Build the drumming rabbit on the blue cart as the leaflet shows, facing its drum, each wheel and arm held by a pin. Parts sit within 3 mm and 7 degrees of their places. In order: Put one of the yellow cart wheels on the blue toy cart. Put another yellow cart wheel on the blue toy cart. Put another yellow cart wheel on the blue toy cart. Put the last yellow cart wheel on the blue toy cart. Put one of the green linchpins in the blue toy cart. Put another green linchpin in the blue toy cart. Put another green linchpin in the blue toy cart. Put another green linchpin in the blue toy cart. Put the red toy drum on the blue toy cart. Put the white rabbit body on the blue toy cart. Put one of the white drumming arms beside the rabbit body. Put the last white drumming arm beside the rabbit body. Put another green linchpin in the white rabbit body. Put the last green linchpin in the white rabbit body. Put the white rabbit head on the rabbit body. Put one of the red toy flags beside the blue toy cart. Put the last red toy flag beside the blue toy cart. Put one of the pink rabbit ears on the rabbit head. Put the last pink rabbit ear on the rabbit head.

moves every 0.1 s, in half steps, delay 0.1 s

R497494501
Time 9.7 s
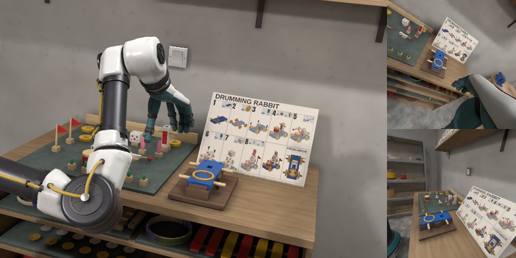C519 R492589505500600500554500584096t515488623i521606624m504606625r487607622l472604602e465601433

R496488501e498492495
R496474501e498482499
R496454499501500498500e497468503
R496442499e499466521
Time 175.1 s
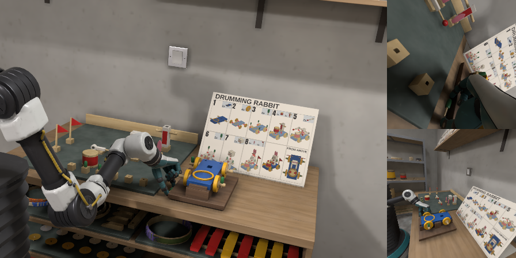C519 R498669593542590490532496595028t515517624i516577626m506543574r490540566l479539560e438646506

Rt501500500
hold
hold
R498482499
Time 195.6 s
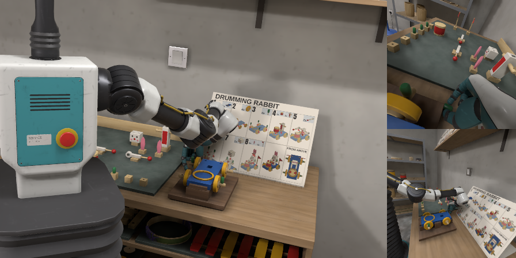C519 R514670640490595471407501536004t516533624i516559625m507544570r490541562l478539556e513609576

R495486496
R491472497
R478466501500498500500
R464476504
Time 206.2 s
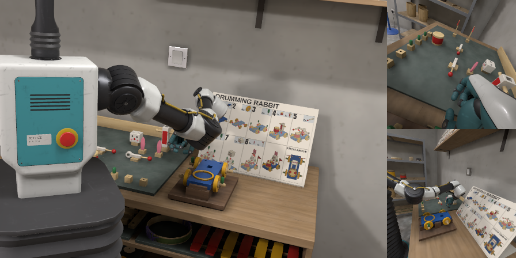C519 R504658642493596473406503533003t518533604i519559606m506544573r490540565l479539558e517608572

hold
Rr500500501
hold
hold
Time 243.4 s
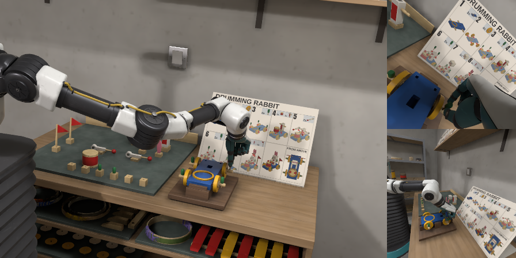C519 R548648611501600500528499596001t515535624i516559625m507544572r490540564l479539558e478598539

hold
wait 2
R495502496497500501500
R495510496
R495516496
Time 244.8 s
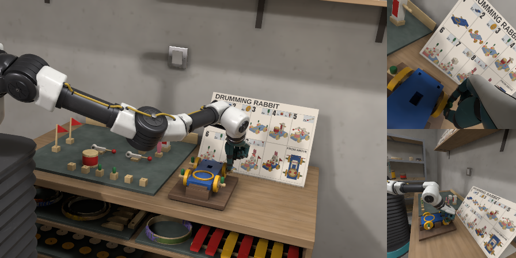C519 R548652610500600499528501596001t515535624i516559625m507544572r490540564l479539558e478600540

Rt500498500i500501500
Rt500496500i500504500
hold
hold
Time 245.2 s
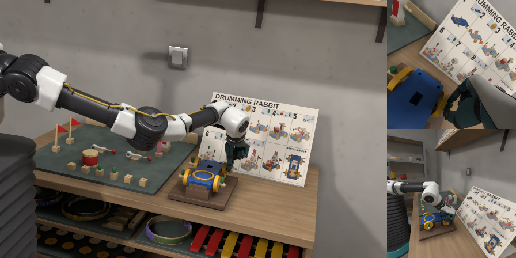C519 R548652610500600499528501596005t515533624i516561626m507544572r490540564l479539558e478600540

Rm500500501r500500501l500500501
Rt500499500m500500502
Rr500500502
Rl500500501
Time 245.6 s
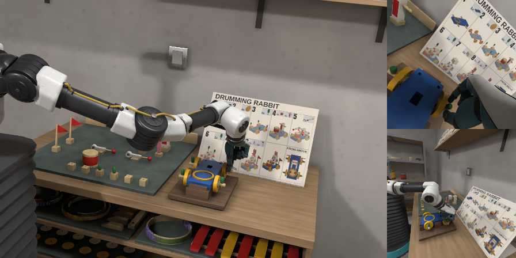C519 R548652610500600499528501596008t515531624i516563626m507544574r490540566l479539559e478600540

hold
R495492496
R494490494
R492490493
R494492494
hold
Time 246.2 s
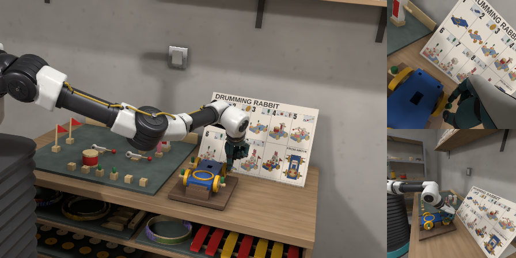C519 R548651610500600499528501596008t515531624i516563626m507544574r490540566l479539560e478599538

hold
hold
R496498501
R497498503
R498498506
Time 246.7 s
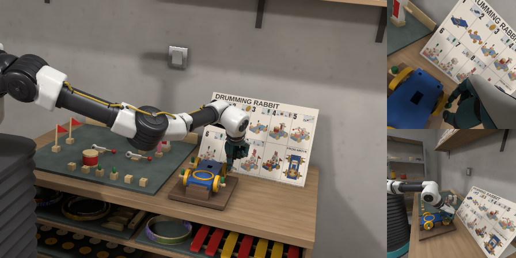C519 R548651610500600499528501596008t515531624i516563626m507544574r490540566l479539560e478599540

R498496506500500500500
R498498506
R498498506
R497498503
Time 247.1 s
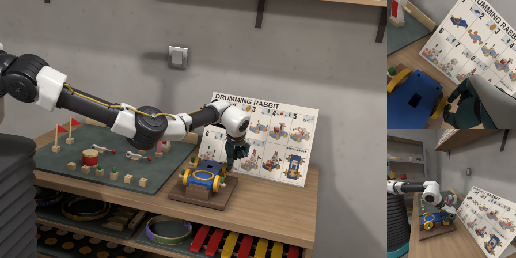C519 R548651612500600499528501596008t515531624i516563626m507544574r490540566l479539560e477600544

hold
hold
hold
R494494492
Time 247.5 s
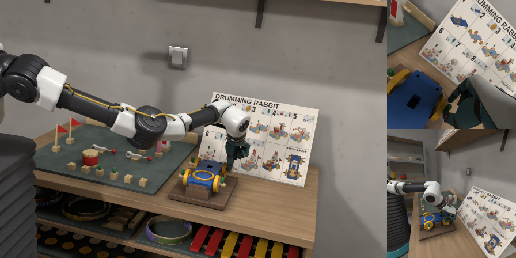C519 R549652612500600499528501596008t515530624i516563626m507544574r490540566l479539560e477600544

R493492489
R492492487
R491494488
hold
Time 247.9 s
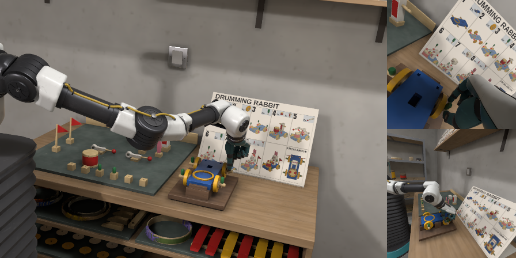C519 R548651610500600499528501596008t515530624i516563626m507544574r490540566l479539560e478599540

hold
hold
hold
hold
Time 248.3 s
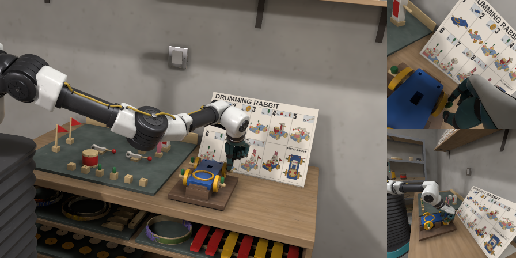C519 R548651610500600499528501596008t515530624i516563626m507544574r490540566l479539560e478599540

hold
R495494496
R496494494
hold
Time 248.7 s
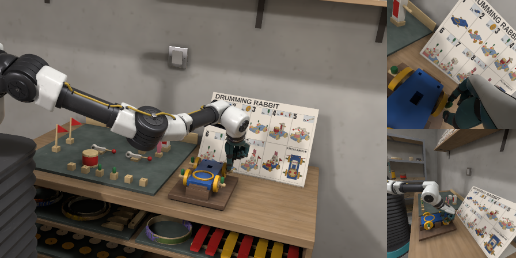C519 R548651610500600499528501596008t515530624i516563626m507544574r490540566l479539560e478599539

hold
hold
hold
hold
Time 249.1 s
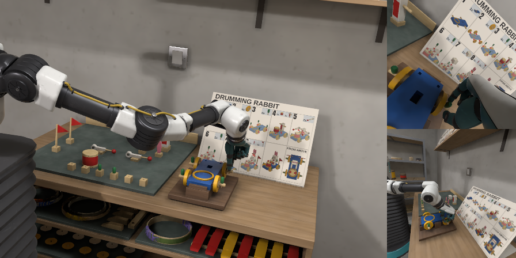C519 R548651610500600499528501596008t515530624i516563626m507544574r490540566l479539560e478599539

R495496496
hold
R495496496
hold
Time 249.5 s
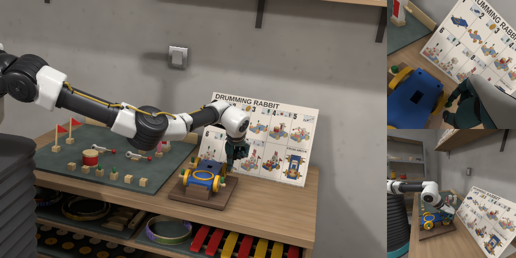C519 R548651609500600499528501596008t515530624i516563626m507544574r490540566l479539560e478599539

hold
R496476499
R496456501
R496440499
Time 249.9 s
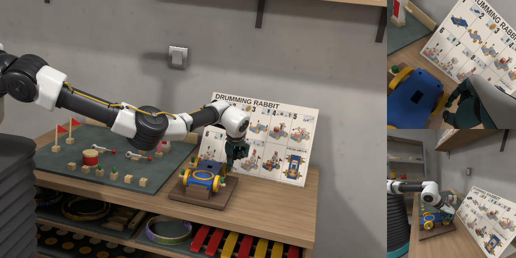C519 R548649610500600499528501596008t515530624i516563626m507544574r490540566l479539560e479597538

R494442498
R495460496
hold
hold
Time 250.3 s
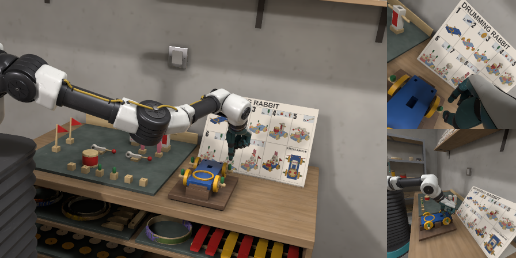C519 R548640610500600499528501596008t515530624i516563626m507544574r490540566l479539560e480593536

R496496499
hold
hold
Rt500499500i500502500m500500501
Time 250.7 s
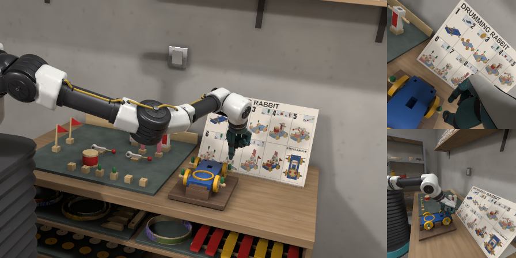C519 R548640610500600499528501596008t515530624i516564626m507544574r490540566l479539560e480594537

Rt500490502i500513502m499501510
Rt500475502i501526502m498514535
Rt500465500i504533500m498538547
Rt500467496i507529496m498557538
Rt500480496m502549517
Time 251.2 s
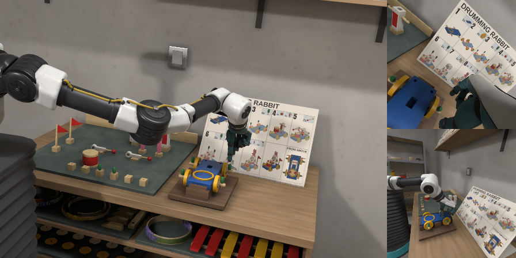C519 R548640610500600499528501596063t515502626i518594627m504566617r490540566l479539560e480594537

Ri504508498
Rt500497499m502511499
hold
Ri501500500
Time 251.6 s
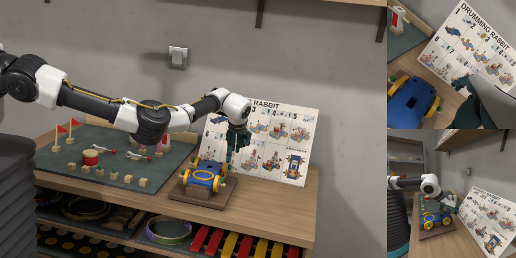C519 R548640610500600499528501596096t515488623i523606624m506605625r490540566l479539560e480594537

R486496504500498500500t500514501i501491501m500490500
R461496520497490501500t500516501i500488501m500487500
R432496537495480502500t500509501i500487500m500488500
R408496550492472504500t500505500i500496500
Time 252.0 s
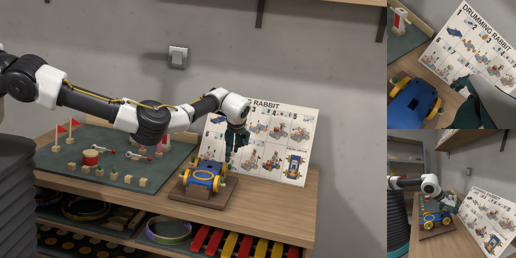C519 R544640612499600498524502597079t515501624i524595626m506596625r490540566l479539560e480595536

R398498555492468504500t500503500m500499500
R389498554494466504500t500508500i500499500m500498500r500500499l500500499
R389500550494466504500t500502500i500499500m500499500r499500500l501500500
R387502543494466504500t500499500i500497500m500498500
